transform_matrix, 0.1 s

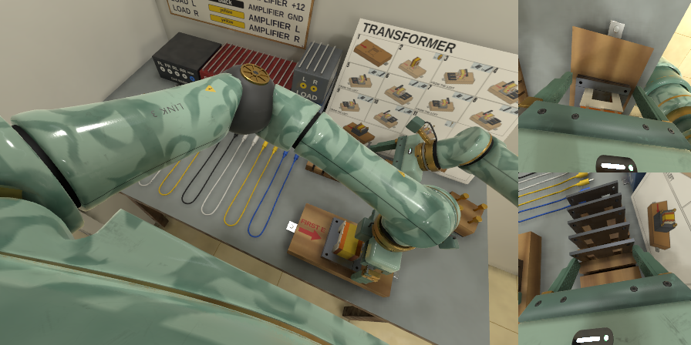R 554 -84 46, 0 71 -71, 100 1 0, 95. L 328 -123 53, -1 0 -100, -100 -1 1, 110. Base. Head 25 60. Camera 128 29 576, 46 22 -86, 43 -90 0
right matrix: -0.004 1.000 -0.005 0.554 0.706 0.006 0.708 -0.084 0.708 0.000 -0.706 0.046; gripper: 0.095
left matrix: 0.012 -1.000 -0.005 0.328 -1.000 -0.012 -0.004 -0.123 0.004 0.006 -1.000 0.053; gripper: 0.110
base: 0.000 0.000 0.000
head: 0.442 1.039

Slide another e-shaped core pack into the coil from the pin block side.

right matrix: -0.004 1.000 -0.004 0.554 0.706 0.006 0.708 -0.084 0.708 0.001 -0.706 0.049; gripper: 0.085
left matrix: 0.013 -1.000 -0.004 0.329 -1.000 -0.013 -0.005 -0.121 0.005 0.004 -1.000 0.057
head: 0.444 1.037
